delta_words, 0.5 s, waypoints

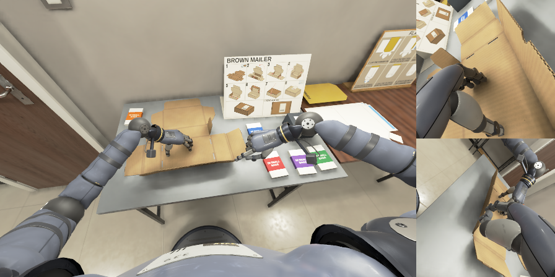R 171 531 308, -17 98 15, -98 -14 -17, 0, tips 35 81 94, 29 113 120, 5 40 69, -10 37 66, -22 37 64. L -134 611 373, 0 100 2, -95 1 -32, 88, tips 16 3 125, 21 -98 126, 4 -102 125, -12 -100 122, -27 -98 105. Base. Head -6 54. Camera 628, 0 81 59, 100 0 0

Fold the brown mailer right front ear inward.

R left 3 down 37 away 3t499497501i500497501m500500495r500501493l500501490 L down 10 tipnear 1 tipleft 1 close 4t500497500i500501500m500502501r500500500l500498500 B500500500 E501500
